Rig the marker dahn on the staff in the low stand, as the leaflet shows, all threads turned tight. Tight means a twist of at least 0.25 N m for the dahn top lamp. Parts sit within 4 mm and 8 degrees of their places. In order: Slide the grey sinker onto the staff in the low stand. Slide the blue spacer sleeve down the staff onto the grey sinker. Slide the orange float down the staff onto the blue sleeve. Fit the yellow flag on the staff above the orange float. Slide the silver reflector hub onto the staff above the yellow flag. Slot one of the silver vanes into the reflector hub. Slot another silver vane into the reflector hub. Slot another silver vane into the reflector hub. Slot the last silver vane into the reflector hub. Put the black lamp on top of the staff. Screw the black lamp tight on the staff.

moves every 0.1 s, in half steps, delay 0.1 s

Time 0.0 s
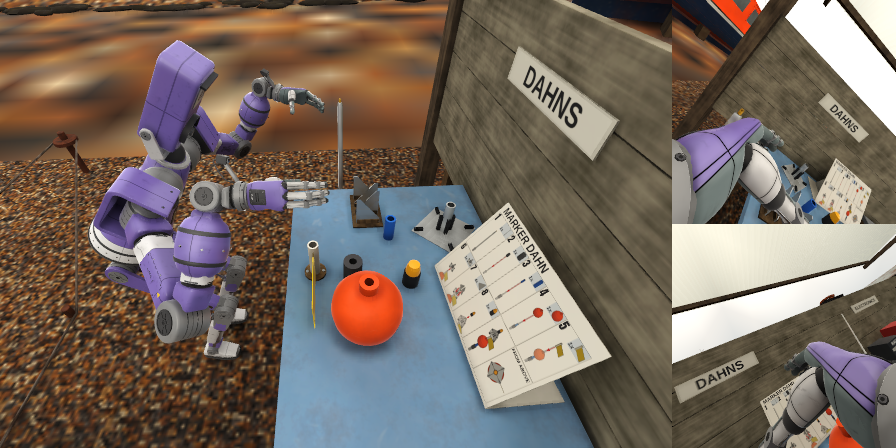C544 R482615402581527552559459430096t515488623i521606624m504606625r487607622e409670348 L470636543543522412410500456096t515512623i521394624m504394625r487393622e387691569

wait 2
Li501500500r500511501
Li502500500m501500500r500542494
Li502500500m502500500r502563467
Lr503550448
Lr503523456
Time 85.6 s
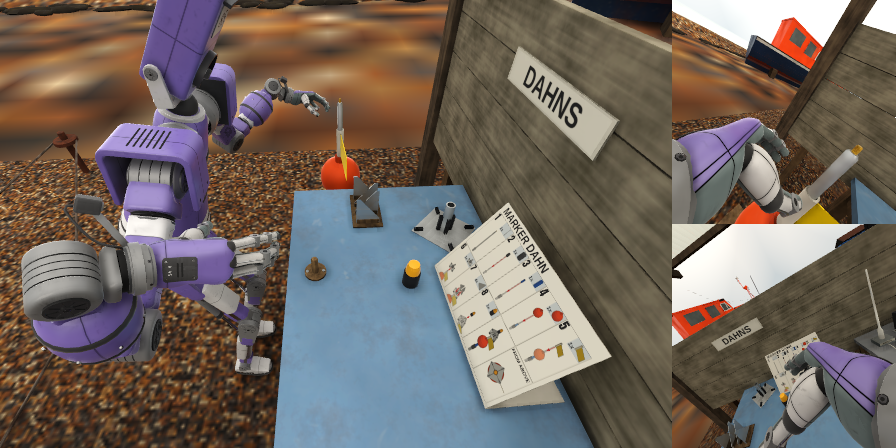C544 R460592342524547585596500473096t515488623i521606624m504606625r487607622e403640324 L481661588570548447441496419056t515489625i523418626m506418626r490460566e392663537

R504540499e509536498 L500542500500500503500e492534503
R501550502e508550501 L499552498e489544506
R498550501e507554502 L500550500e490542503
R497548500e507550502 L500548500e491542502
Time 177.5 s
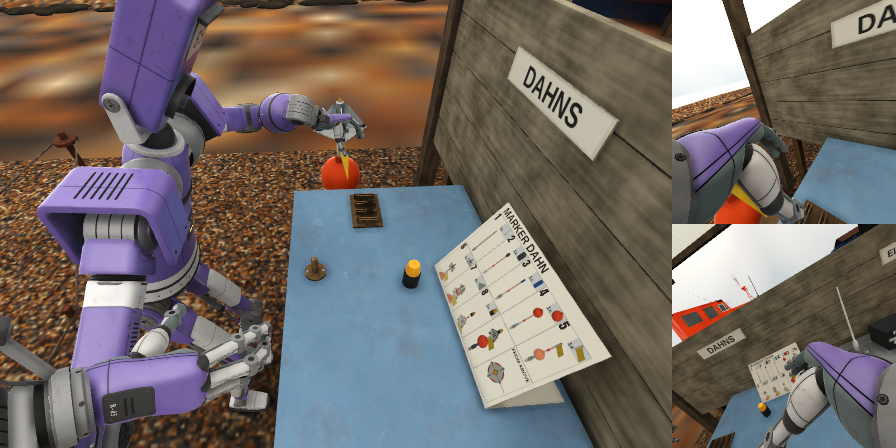C544 R463590302523547585596500473096t515488623i521606624m504606625r487607622e407638284 L513643485541591493438522424073t515497624i524410625m506410625r490460566e425635514

L550528403508528511500
L548532404508526511500
L548532407506526511500
L549534409506526511500e562512446
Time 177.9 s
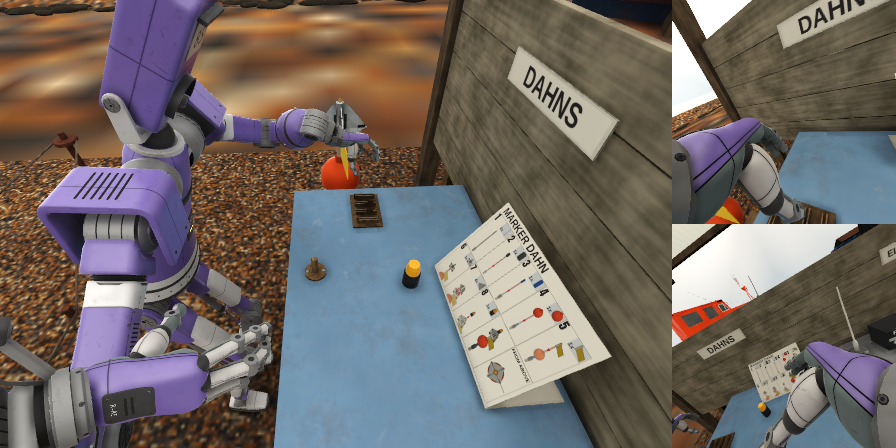C544 R463590302523547585596500473096t515488623i521606624m504606625r487607622e407638284 L523650464530595491423519439073t515497624i524410625m506410625r490460566e441642502

L547534410508526511500
L548536407508526511500
L547536410506526511500
L547540410506526511500
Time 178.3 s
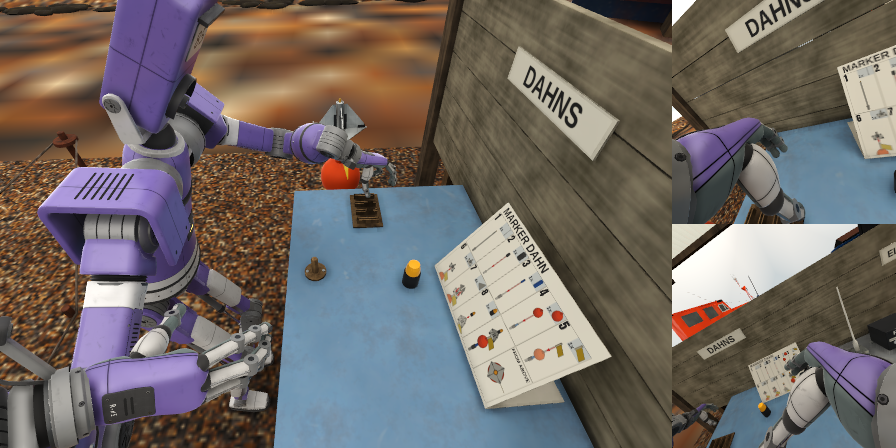C544 R463590302523547585596500473096t515488623i521606624m504606625r487607622e407638284 L532657447522597492413516454073t515497624i524410625m506410625r490460566e450643493

L546542408506524511500
L546544411507524510500e543494433
L546548411508526511500e541488432
L545548414506524511500e539488428
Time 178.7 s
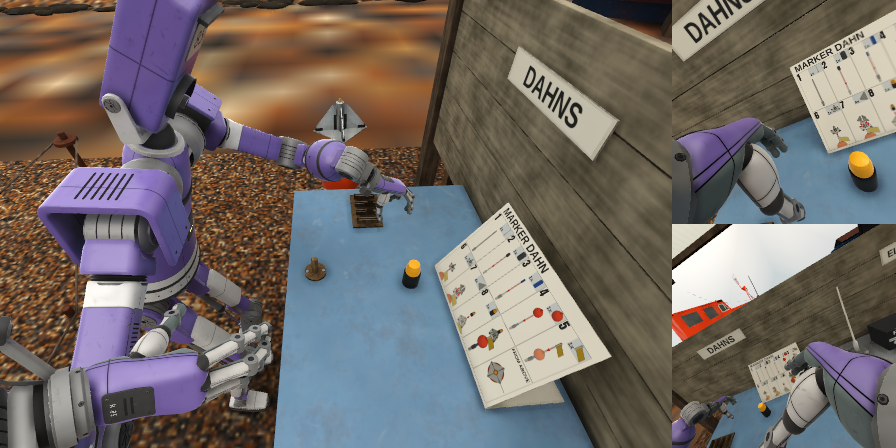C544 R463590302523547585596500473096t515488623i521606624m504606625r487607622e407638284 L542667426511599495404509474073t515497624i524410625m506410625r490460566e463642474

L544550412506524511500
L544548415506522511500
L538540427506520508500
L530534443504516505500
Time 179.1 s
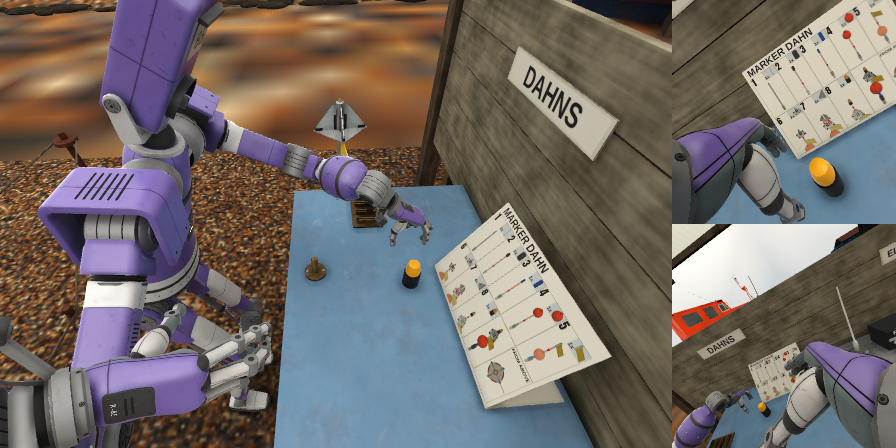C544 R463590302523547585596500473096t515488623i521606624m504606625r487607622e407638284 L551677408502600499401502490073t515497624i524410625m506410625r490460566e470639457

L522526459502512503500
L513516478500506503500
L506506491
hold
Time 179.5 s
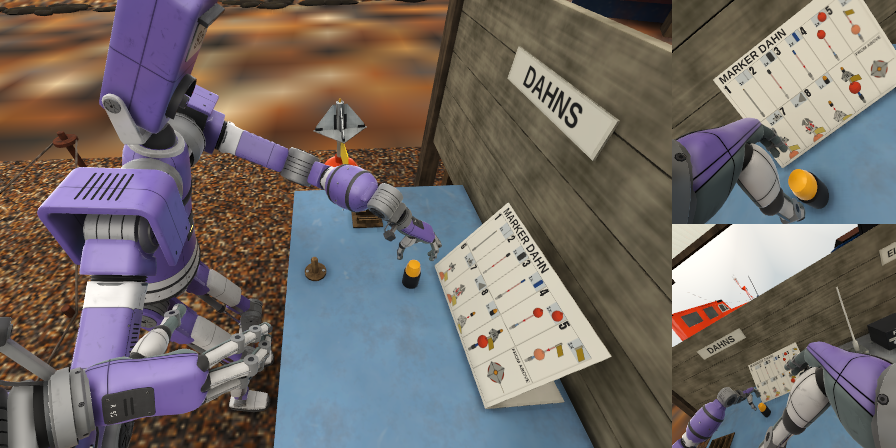C544 R463590302523547585596500473096t515488623i521606624m504606625r487607622e407638284 L554681402499600500400499496073t515497624i524410625m506410625r490460566e471637450

hold
hold
hold
L500516500
L501532502
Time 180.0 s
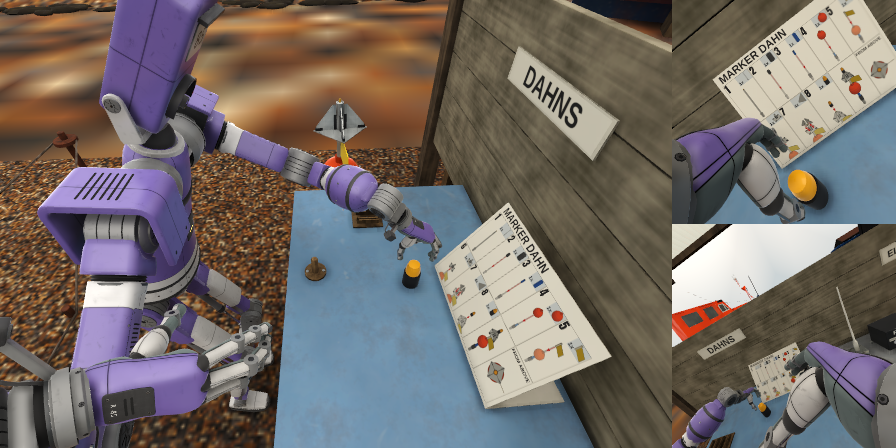C544 R463590302523547585596500473096t515488623i521606624m504606625r487607622e407638284 L554681402500600499400500496073t515497624i524410625m506410625r490460566e471637450

L501550502502500499500
L501558502
L501562502
L500558500
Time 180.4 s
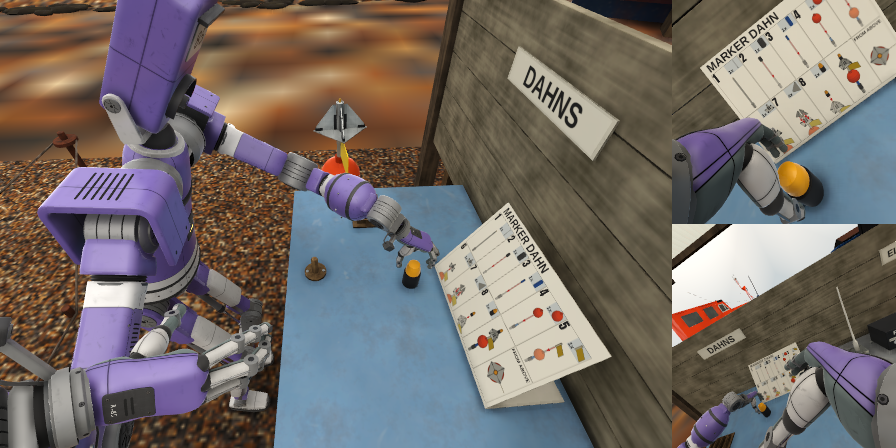C544 R463590302523547585596500473096t515488623i521606624m504606625r487607622e407638284 L554691403500600500400500496073t515497624i524410625m506410625r490460566e470640448

L500546500
L500536500
L500520500
hold
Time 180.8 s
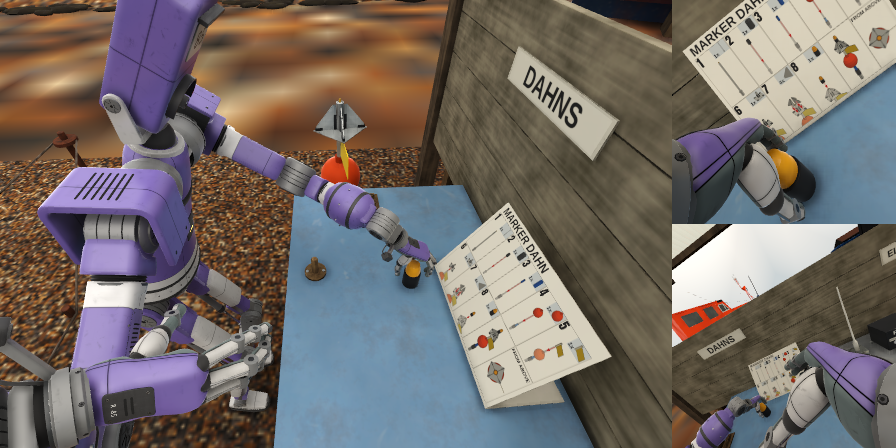C544 R463590302523547585596500473096t515488623i521606624m504606625r487607622e407638284 L554700403500600500400500496073t515497624i524410625m506410625r490460566e468642445

hold
Lt500497500i500503500m500503500
Lt500495500i500506500m500505500
Lt500495500m500505500
Lt500495500i500506500m500505500
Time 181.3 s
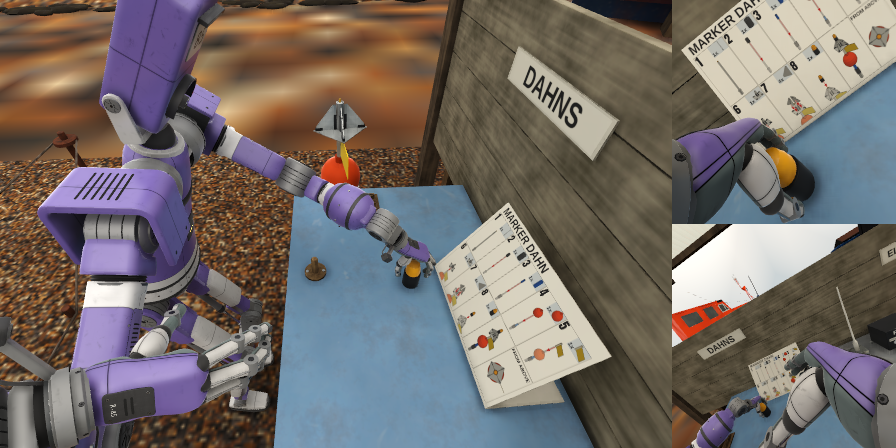C544 R463590302523547585596500473096t515488623i521606624m504606625r487607622e407638284 L554701403500600500400500496064t515493624i524415625m506414625r490460566e468642445

Lt500495500i500505500m500505500
Lt500496500i500505500m500505500
Lt500496500i500505500m500505500
Lt500496500i500505500m500505500
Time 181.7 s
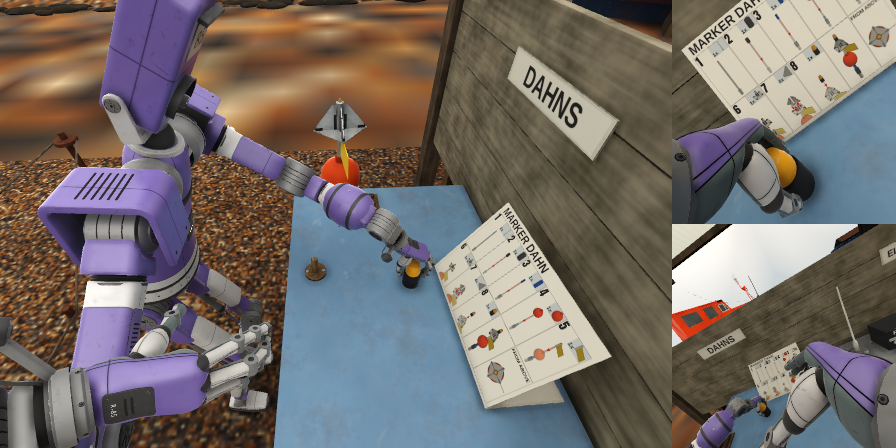C544 R463590302523547585596500473096t515488623i521606624m504606625r487607622e407638284 L554701403500600500400500496054t515489624i524420625m506419625r490460566e468642445

Lt500496500i500505500m500505500
Lt500496500i500505500m500505500
Lt500496500i499500500m500505500
Lt500501500i500499500m500505500
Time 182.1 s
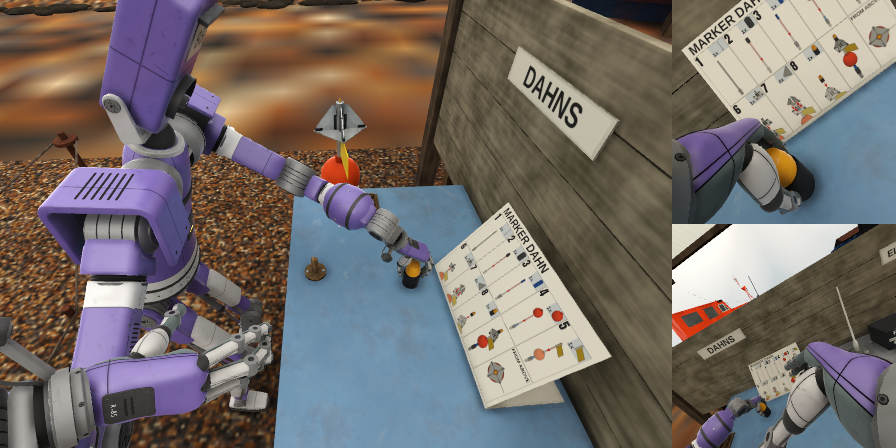C544 R463590302523547585596500473096t515488623i521606624m504606625r487607622e407638284 L554701403500600500400500496046t515486624i524425625m506425625r490460566e468642445

Lt501492499i499504499m500503499
Lt502476496i499512498m500509497r500500497
Lt503462489i498518496m499515494
Lt503460487i498520495m499518493r500500497
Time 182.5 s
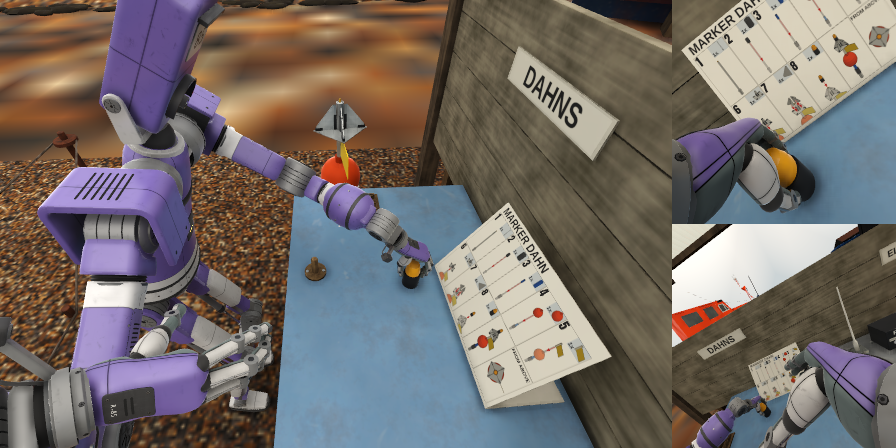C544 R463590302523547585596500473096t515488623i521606624m504606625r487607622e407638284 L554701403500600500400500496042t515483624i524426625m506427625r490460564e468642445

Lt504460487i498522495m499520493r500500497
hold
Lr500500497
Lm500519493r500499497
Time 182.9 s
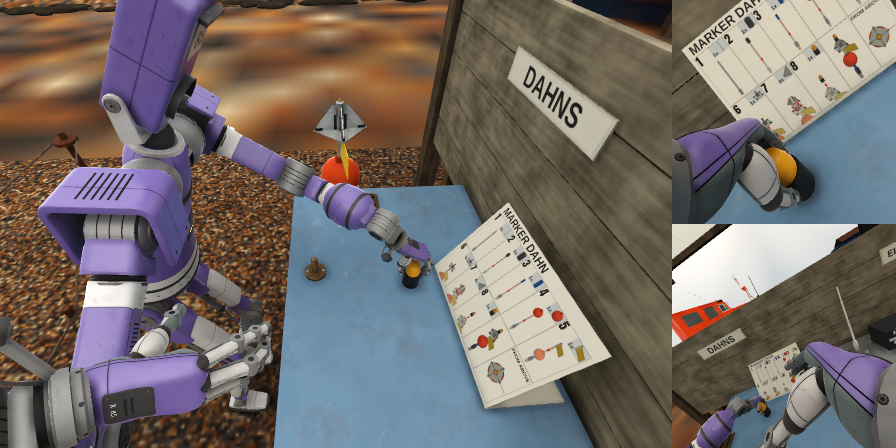C544 R463590302523547585596500473096t515488623i521606624m504606625r487607622e407638284 L554701403500600500400500496041t515483624i524426625m505427625r490460561e468642445

hold
L500498500r500499497
L500486500
L502468499
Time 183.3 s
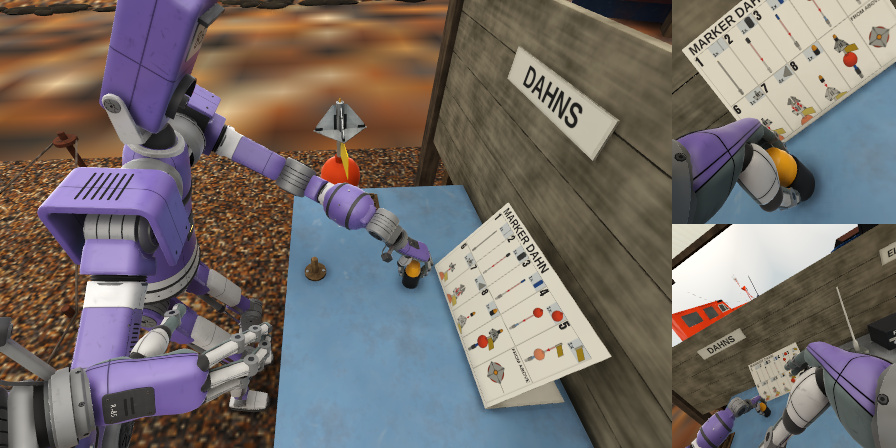C544 R463590302523547585596500473096t515488623i521606624m504606625r487607622e407638284 L554700403500600500400500496041t515483625i524426626m506427625r490458557e468642445

L502448499t504460486r500499499e510482517
L502436499
L500426500502500499500
L500424500
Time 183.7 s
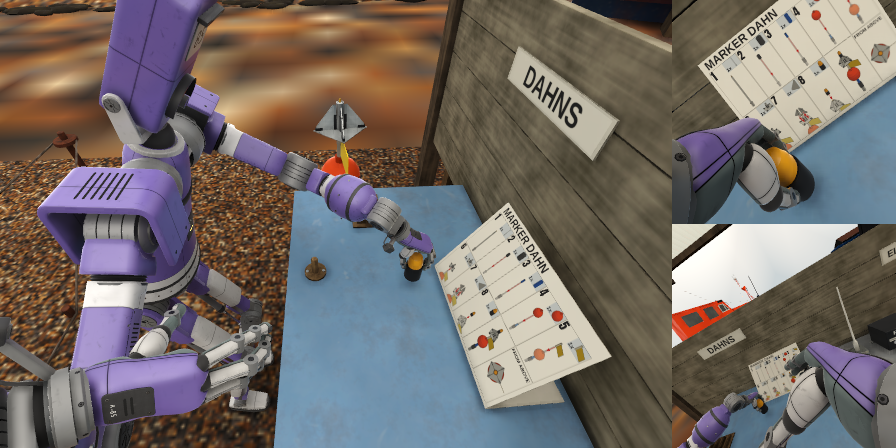C544 R463590302523547585596500473096t515488623i521606624m504606625r487607622e407638284 L554687403501600500400501496041t515483624i524426626m506427625r490457556e470639449

L500440500
L500458500
L500480500
hold
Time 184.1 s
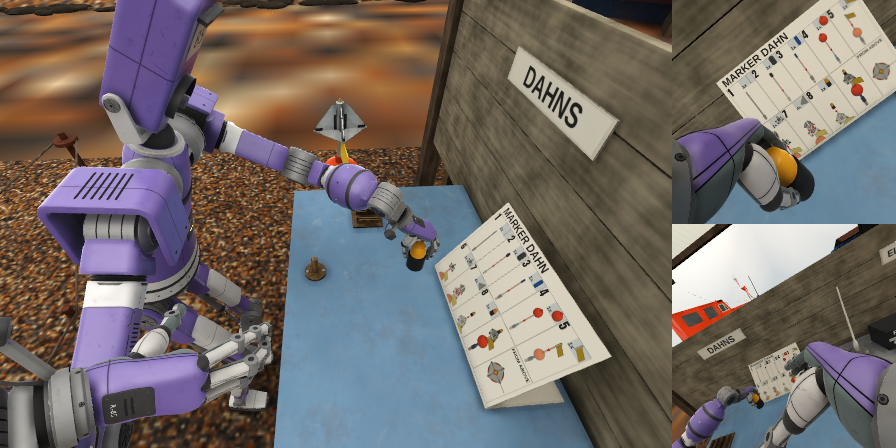C544 R463590302523547585596500473096t515488623i521606624m504606625r487607622e407638284 L554678403501600501400501496041t515483624i524426626m506427625r490457556e471636450

L500498500
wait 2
B500502500
B500506500
B500510500
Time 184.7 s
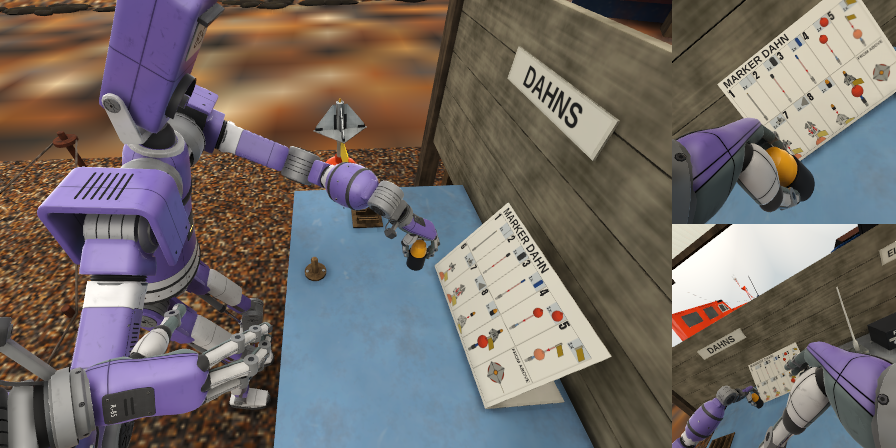C544 R463590302523547585596500473096t515488623i521606624m504606625r487607622e407638284 L554678403501600501400501496041t515483624i524426626m506427625r490457556e472636450

B500514500
B500518500
B500521500
B500524500
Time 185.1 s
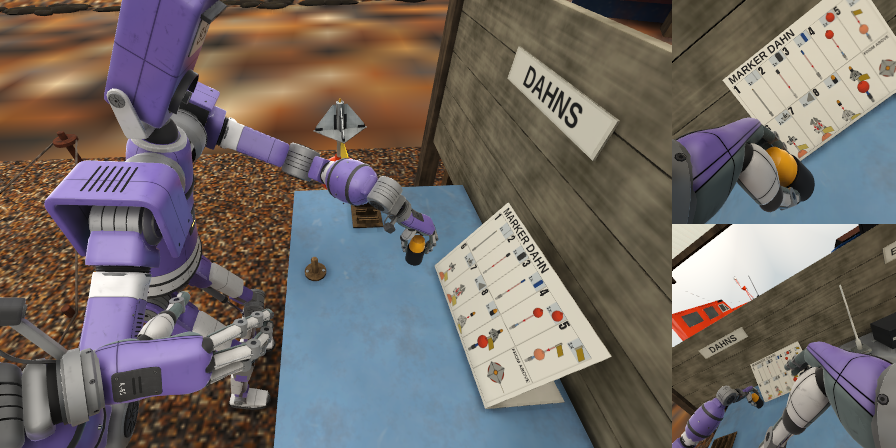C544 R463590309523547585596500473096t515488623i521606624m504606625r487607622e407638292 L554678409501600501400501496041t515483624i524426626m506427625r490457556e471636458

B500528499
B500531499
B500534500
B500535500
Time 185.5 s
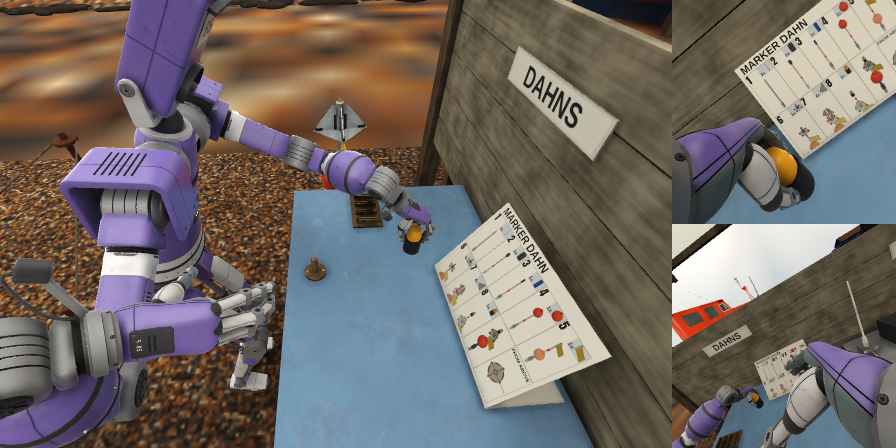C544 R462590321523547585596500473096t515488623i521606624m504606625r487607622e406638305 L554678421501600501400501496041t515483624i524426626m506427625r490457556e471636471

B500536500
B499538500
B499539500
B500539499
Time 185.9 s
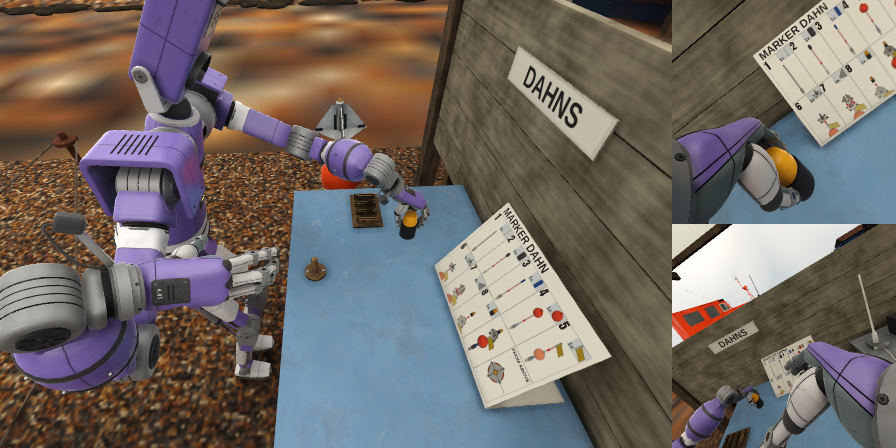C544 R461590337523547585596500473096t515488623i521606624m504606625r487607622e405638321 L553678437501600501400501496041t515483624i524426626m506427625r490457556e470636487

B500539499
B500539500
B500538500
B500537500
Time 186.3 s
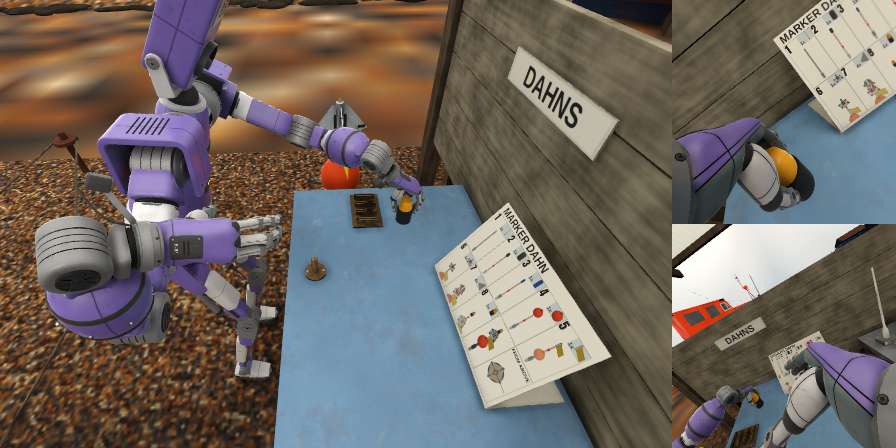C544 R460590354524547585596500473096t515488623i521606624m504606625r487607622e405638337 L552678454501600501400501496041t515483624i524426626m506427625r490457556e469636503

B500536499
B500534500
B500531500
Li497522494m500518494r500499500 B500528500
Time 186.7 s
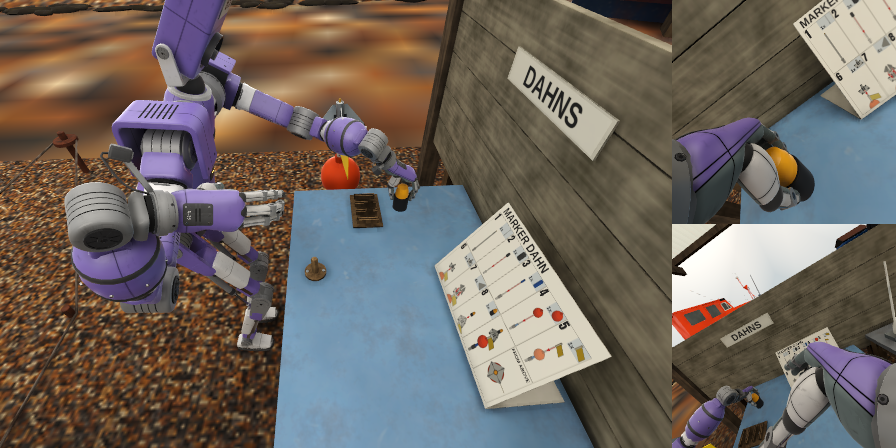C544 R460590369524547585596500473096t515488623i521606624m504606625r487607622e404638352 L551678469501600501400501496041t515483624i524426626m506427625r490457556e469636518

B500525499
B500521500
B500518500
B500514500
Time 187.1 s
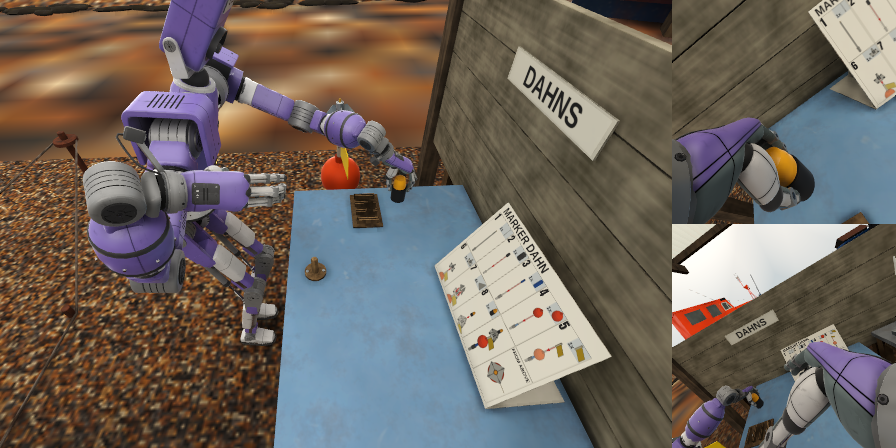C544 R459590379524547585596500473096t515488623i521606624m504606625r487607622e403638361 L551678479501600501400501496041t515482624i523426626m506427625r490457556e468636527

B500511500
B500507500
hold
hold
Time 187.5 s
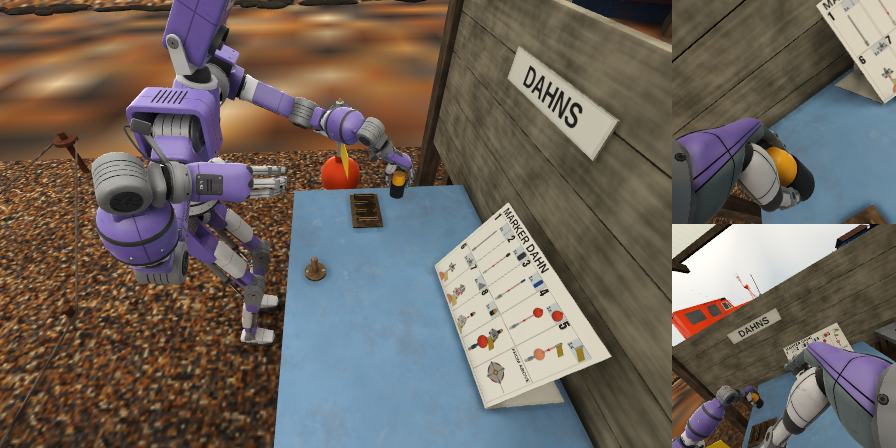C544 R459590383524547585596500473096t515488623i521606624m504606625r487607622e403638365 L551678483501600501400501496041t515482624i523426626m506427625r490457556e468636530

hold
hold
hold
hold
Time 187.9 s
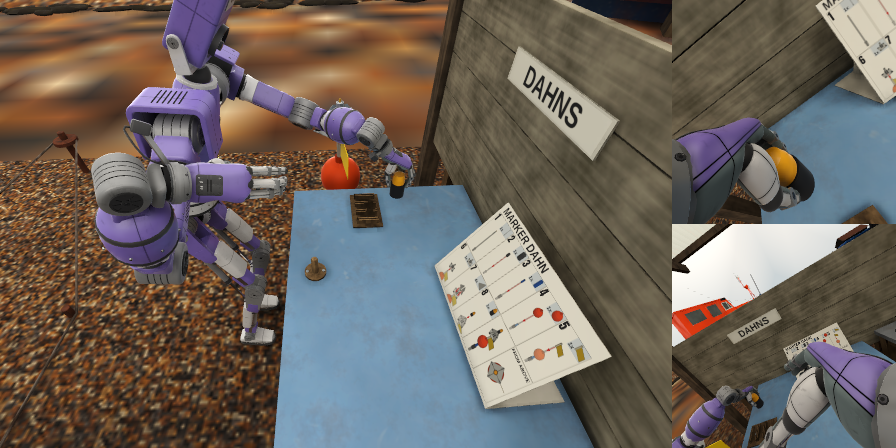C544 R459590382524547585596500473096t515488623i521606624m504606625r487607622e403638364 L551678482501600501400501496041t515482624i523426626m506427625r490457556e468636530

hold
hold
L494492512500502500500
L485484526
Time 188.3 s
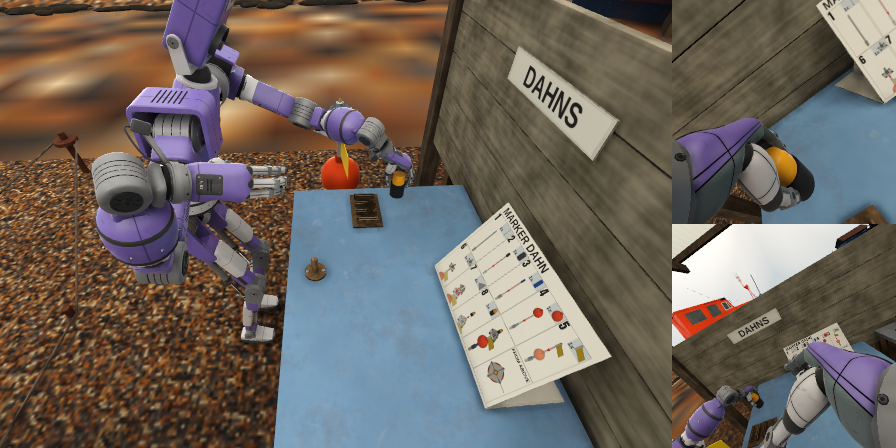C544 R459590382524547585596500473096t515488623i521606624m504606625r487607622e403638365 L550677483501600501400501497041t515482624i523426626m506427625r490457556e468636531

L475474546500504500500
L465466561500506500500
L459458573500508500500
L455452583500510500500
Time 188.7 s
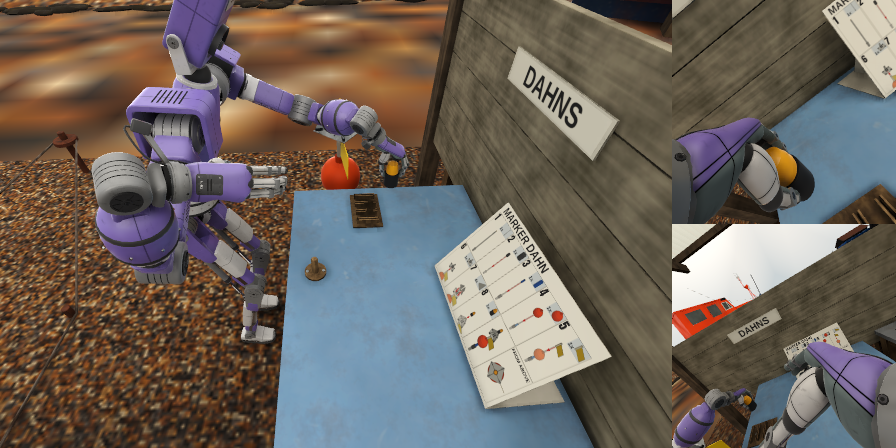C544 R459590383524547585596500473096t515488623i521606624m504606625r487607622e403638365 L544670495502600501400502501041t515482624i523426626m506427625r490457556e465639546

L453450587500510503500
L453450587500508503500e469486588
L458446584501502502500t503461486m500519493e471480579
L462442583500494500500e474478569
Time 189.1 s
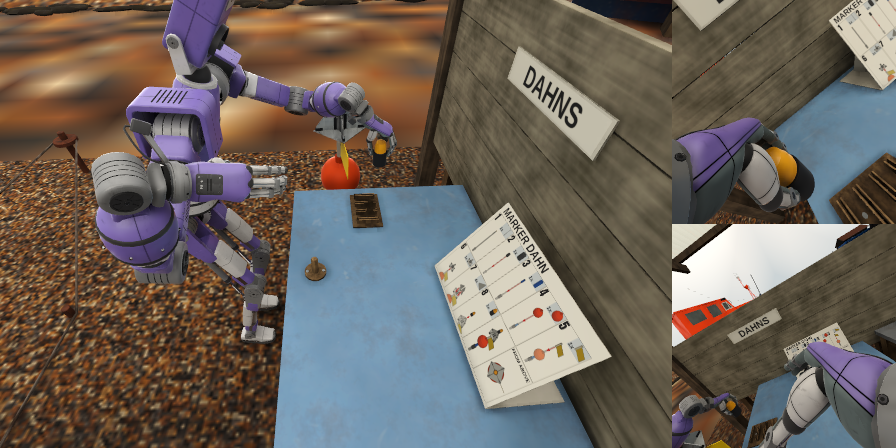C544 R459590383524547585596500473096t515488623i521606624m504606625r487607622e403638365 L534660513502600501400502506041t514482624i523426626m506427625r490456556e458637564

L469434583498486501500e480474557
L477430580498480501500e485468544
L480426577498474501500
L480426577498472501500
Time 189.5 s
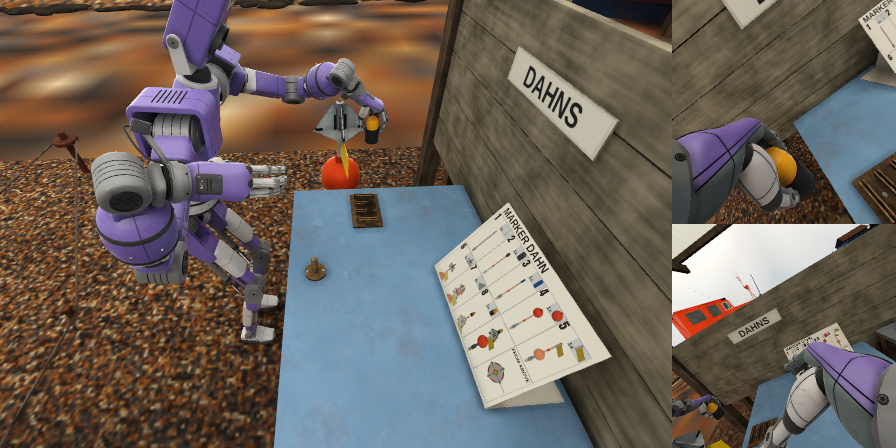C544 R459590383524547585596500473096t515488623i521606624m504606625r487607622e403638364 L529647528502600500400502495041t514483624i523426626m506427625r490456556e455633573

L475428581498472501500
L468434581501476502500
L462440583500480500500
L457446582498484501500e463468550
